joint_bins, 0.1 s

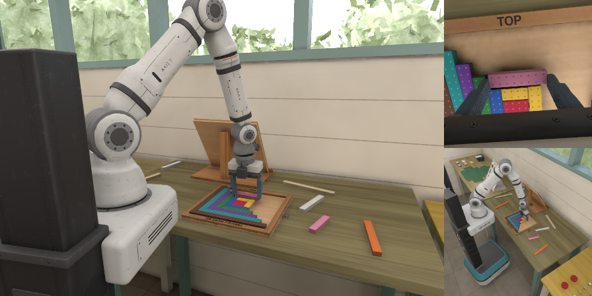R joints 38 39 124 17 11 -43, 422 -267 39, 12 -2 -99, -21 -98 0, 82. Torso joints 565. Base. Camera -539 -412 440, 94 23 -24, 23 -97 -2

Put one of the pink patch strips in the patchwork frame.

128 128 130 130 127 126 169 128 128 128 128
